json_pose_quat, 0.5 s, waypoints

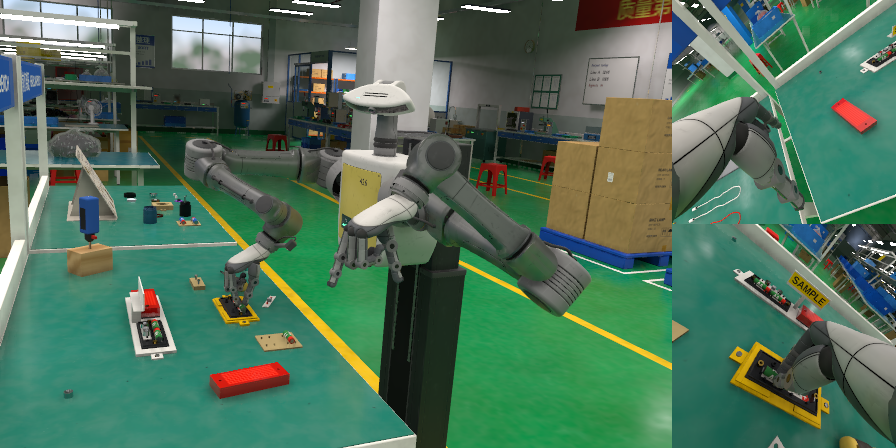R 438 -3 37, 0 0 -100, 100 -10 0, 0, tips 17 43 135, 18 60 136, 7 47 80, -11 44 71. L 396 545 266, 0 0 -100, -100 0 0, 74, tips 9 10 133, 17 -112 134, 6 -47 80, -11 -43 71. Base. Camera 882 1393 568, -44 -87 -21, -90 43 6
{"right": {"position": [0.438, -0.003, 0.037], "rotation": [0.001, 0.740, 0.672, 0.001], "gripper": 0.000, "thumb": [0.017, 0.043, 0.135], "index": [0.018, 0.060, 0.136], "middle": [0.007, 0.047, 0.080], "ring": [-0.011, 0.044, 0.071]}, "left": {"position": [0.396, 0.545, 0.266], "rotation": [0.001, 0.707, -0.707, 0.001], "gripper": 0.074, "thumb": [0.009, 0.010, 0.133], "index": [0.017, -0.112, 0.134], "middle": [0.006, -0.047, 0.080], "ring": [-0.011, -0.043, 0.071]}, "base": [0.000, 0.000, 0.000]}

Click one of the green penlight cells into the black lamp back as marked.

{"right": {"position": [0.438, -0.003, 0.023], "rotation": [0.000, 0.740, 0.672, 0.004], "thumb": [0.017, 0.050, 0.133], "index": [0.019, 0.053, 0.133], "middle": [0.007, 0.047, 0.077], "ring": [-0.011, 0.044, 0.069]}, "left": {"position": [0.397, 0.545, 0.266], "index": [0.017, -0.112, 0.135], "middle": [0.006, -0.047, 0.081]}}
